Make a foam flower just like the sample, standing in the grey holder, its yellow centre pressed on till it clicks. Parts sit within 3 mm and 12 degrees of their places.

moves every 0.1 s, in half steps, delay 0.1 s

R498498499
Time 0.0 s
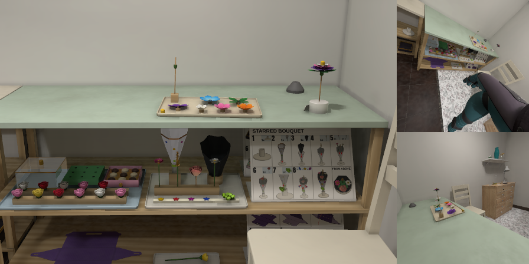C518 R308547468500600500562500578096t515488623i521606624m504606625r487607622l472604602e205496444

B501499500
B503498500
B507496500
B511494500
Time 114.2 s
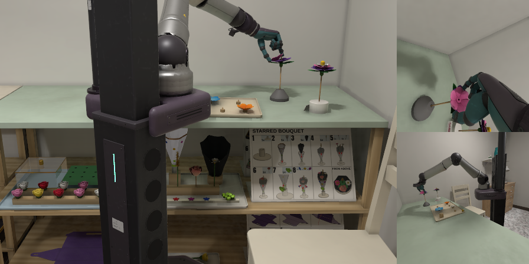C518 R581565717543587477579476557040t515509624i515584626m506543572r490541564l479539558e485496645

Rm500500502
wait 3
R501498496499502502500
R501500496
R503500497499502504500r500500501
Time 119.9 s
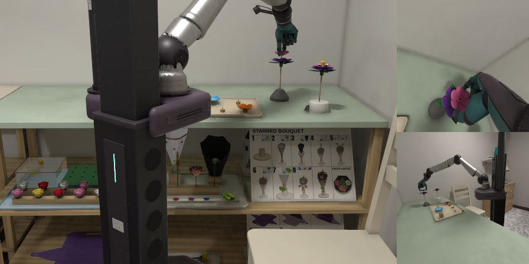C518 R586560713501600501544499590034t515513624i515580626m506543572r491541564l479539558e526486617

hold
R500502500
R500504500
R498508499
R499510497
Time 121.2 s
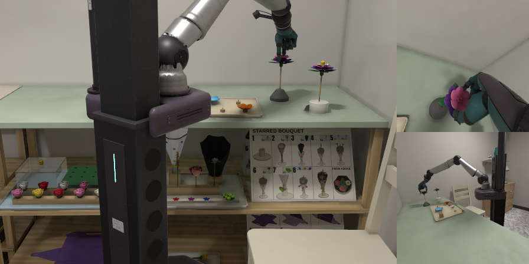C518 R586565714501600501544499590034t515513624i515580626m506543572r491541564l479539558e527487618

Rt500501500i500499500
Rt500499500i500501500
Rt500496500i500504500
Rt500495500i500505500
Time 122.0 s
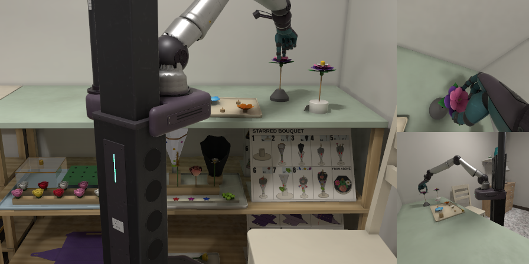C518 R586564714501600501544499590041t515508624i515585626m506543572r491541564l479539558e527487618

Rt500499500
R499496497m500500501
R499494497t500501500r500500501l500500501
R499490497t500502500
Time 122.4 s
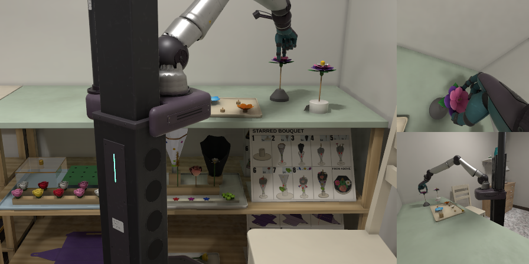C518 R586565714501600501544499590043t515507624i515586626m506543573r491541564l479539558e527487618

R501478498
R497466495m500500501
R480456483502494501500m500501500
R455454469502490501500t500499500m500500501r499500501
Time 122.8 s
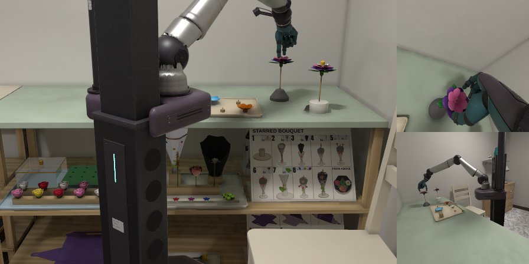C518 R586561714501600501544499590041t515508624i515586626m506543574r491541565l478539559e527487618

R424470448502482501500
R404492433502476501500
R390516424502470501500
R389530422503468499500
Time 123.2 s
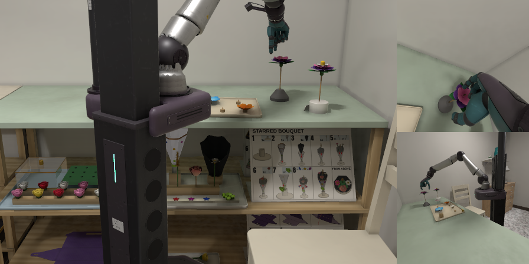C518 R574557706501600503535497594042t515508624i515586626m506543574r490541566l478539559e523478609

R388538424504464501500
R388542424504462501500
R390546424504460501500
R390548424504460501500
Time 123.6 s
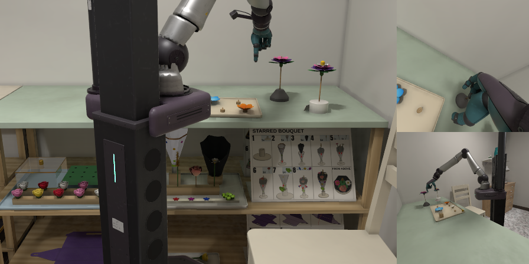C518 R558562695500600504518496598042t515508624i515586626m506543574r490541566l478539559e521471595

R390552424504458501500
R392552425504458501500
R392554425502460501500
R394556426502462501500
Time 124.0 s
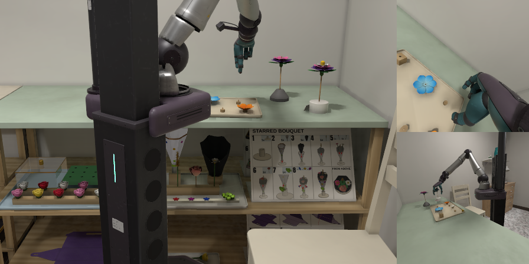C518 R538572681499600507491493599042t515508624i515586626m506543574r490541566l478539559e525470583

R393558428502462501500
R395560428504464501500
R398560431504468501500
R404560433504472501500
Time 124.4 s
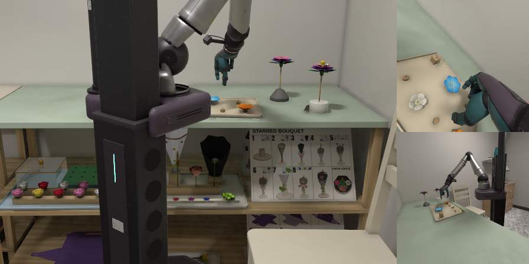C518 R520582670498600508471492595042t515508624i515586626m506543574r490541566l478539559e531473575

R415556443502478501500
R431550453502484501500
R452538468
R468528477499496502500
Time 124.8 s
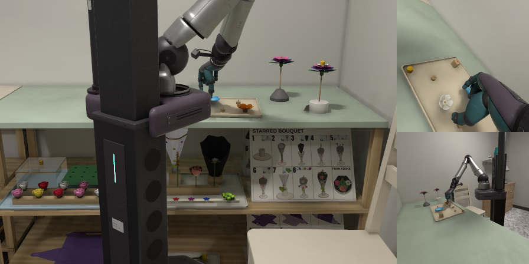C518 R506591661497600509459491591042t515508624i515586626m506543574r490541566l478539559e538479573

R483516488
hold
hold
hold
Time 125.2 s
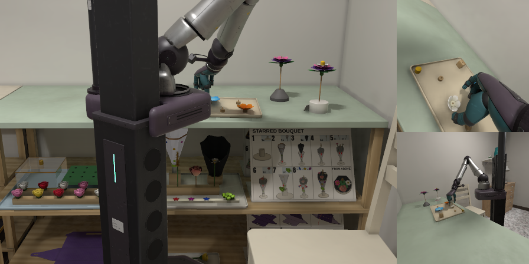C518 R504594659496600508458491590042t515508624i515586626m506543574r490541566l478539559e541482573

hold
hold
hold
R500500500
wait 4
Rt500498500i501503500m500500504
Rt500493501i504510501m499505523
Rt500486500i505513500m499528544
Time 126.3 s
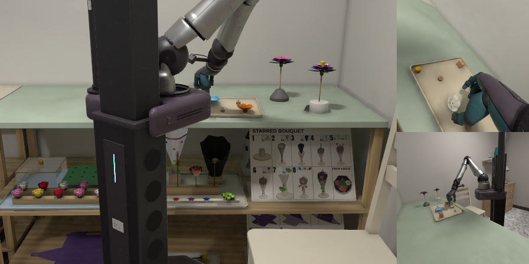C518 R504594659496600508458491590043t515507624i515587626m506543575r490541566l478539559e541482574

Rt500484499i506516498m500552544
Ri506510498m501552528
Rt500493498m502534508
Rm501514500
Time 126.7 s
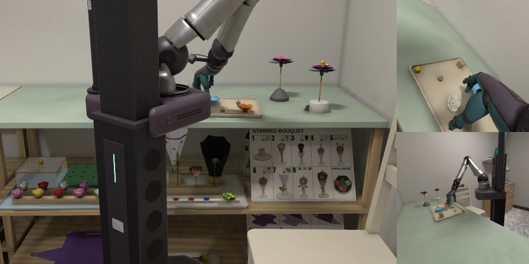C518 R504594659496600508458491590091t515491624i522604625m506588625r490541566l478539559e541482574

Rm500509500
Rm500506500
Rm500504500
hold
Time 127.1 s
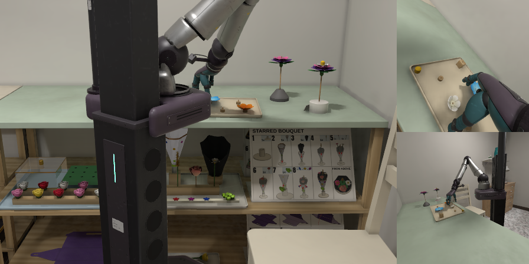C518 R504594659496600508458491590096t515488623i524605624m506605626r490541566l478539559e541482574

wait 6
R499502497t500518502i500488501m500488500
R499504497
R499506497t500516501i500488500m500489500
R499506497t500511500i500490500m500488500
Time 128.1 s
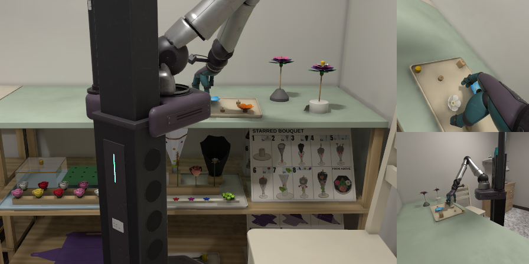C518 R504595659496600508459491591077t515503625i524594626m506596625r490541566l478539559e541482574

R498508499t500505500i500489500m500488500
R498508499t500508500i500488500m500488500
R498508499t500505500i500501500m500501500
R501506498t501510499i499500500m500500499r500500499l501500499
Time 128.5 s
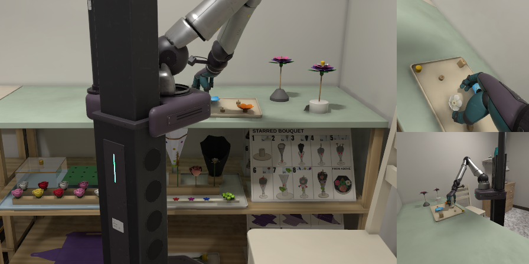C518 R503596659496600508458491590055t515512625i524581626m506582626r490541566l478539559e542483575

R501506498t500499500i500499500m500498500r501500500l501500500
R501506498t500503499i500493499m500493499r500500499
R499508497t500498500i500496500m500496500r500500501l500500501
R499508497t500504500i500499500m500499500r500499500
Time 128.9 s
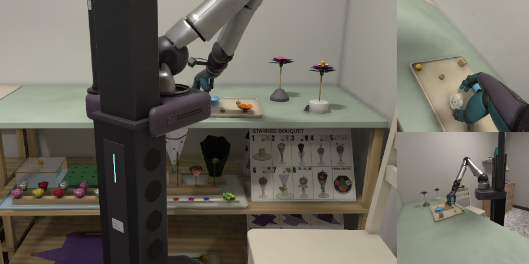C518 R504598659496600508458491590049t515516624i524579625m506580625r490541565l479539559e543484575

R499508497t500499500i500500501m500499500r500500501
R499508497
R498514499i500499500m500499500
R498522499
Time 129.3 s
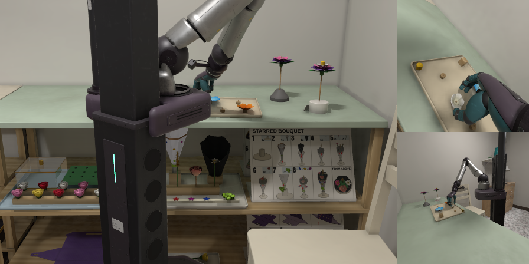C518 R504599659496600508458491590048t515516624i524579626m506579625r490540566l479539560e544486576

R498524499
R499518497
R499510497
hold
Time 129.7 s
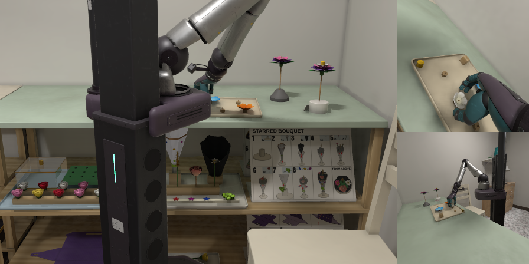C518 R503603659496600508458491590048t515515624i524578626m506579625r490540566l479539560e547489578

hold
hold
Rt500505501i500495500m500495501
hold
Rt500504500i500494500m500495500
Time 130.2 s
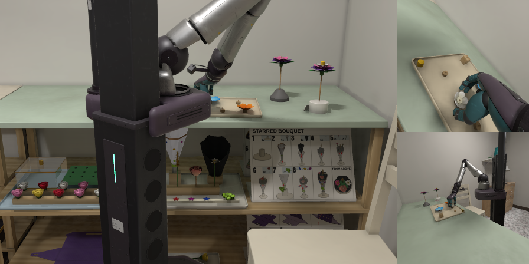C518 R503603659496600508458491590044t515517624i524576626m506576626r490540566l479539560e547489578

Rt500505500i500495500m500495500
Rt500503499i500498499m500497499r500500499l500500499
Rr500500498l500500498
Rt500504499i500499499m500498499r500500497
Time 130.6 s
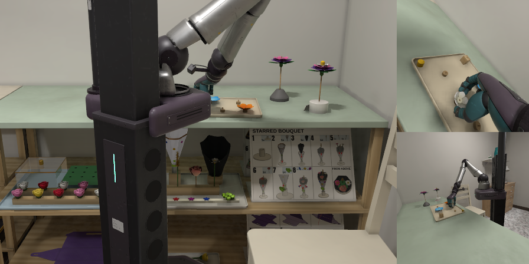C518 R503603659496600508458491590036t515521624i524571625m506572626r490540566l478539559e547489578

Rl501500498
Rt500503500r500500498
hold
hold
R501490498
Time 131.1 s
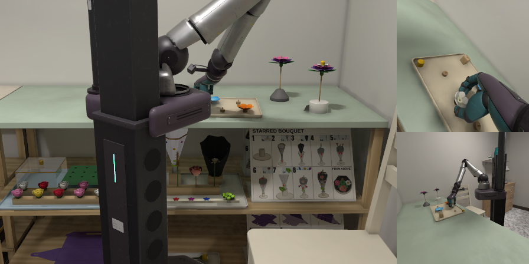C518 R503603659496600508458491590035t515521624i524571625m506572625r490540563l479539557e547489578

R501482498
R501474498
R500468500500502500500
R507456504500504500500
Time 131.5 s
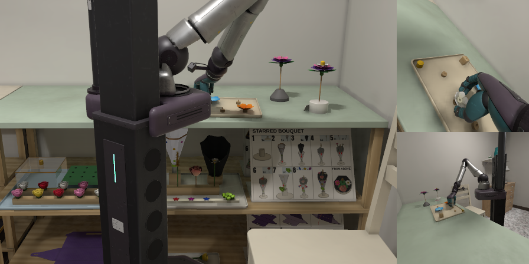C518 R504602659496600508458491591035t515522624i524571625m506572625r490540563l479539557e546488577

R520440511500510500500
R543424524500516500500
R564414535500522500500
R580412545500526500500
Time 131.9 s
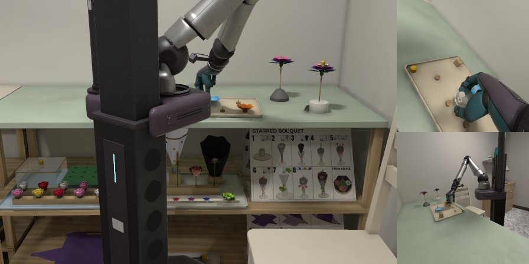C518 R507592661496600508463491592035t515522624i524571625m506572625r490540563l479539557e539480573

R588416552500530500500
R594420554500534500500
R597426557500536500500
R599428557500538500500
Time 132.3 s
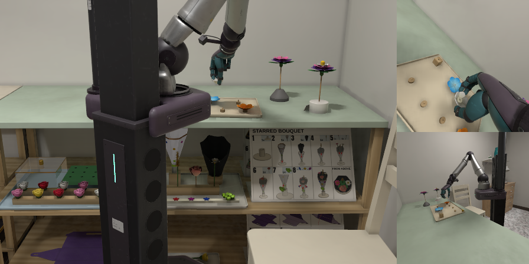C518 R521579669498600509478491597035t515522624i524571625m506572625r490540563l479539557e529472572

R601432558501540498500
R603436559501542498500
R605438559501542498500
R607442560501542498500
